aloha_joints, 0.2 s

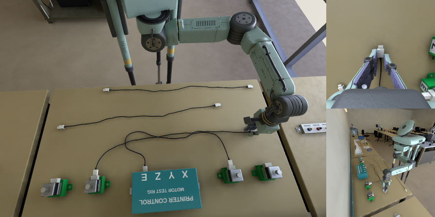R joints -73 99 91 85 -97 -88 -82, 736 294 32, 5 3 -100, 94 -35 4, 16. Torso joints 618. Base. Camera 791 -156 711, -39 15 -91, 32 95 1
[-1.273, 1.725, 1.581, 1.489, -1.686, -1.528, -1.429, 0.13, 0.618, 0.000, 0.000, 0.000]

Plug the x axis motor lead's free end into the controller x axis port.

[-1.319, 1.766, 1.545, 1.612, -1.661, -1.480, -1.400, 0.00, 0.616, 0.000, 0.000, 0.000]
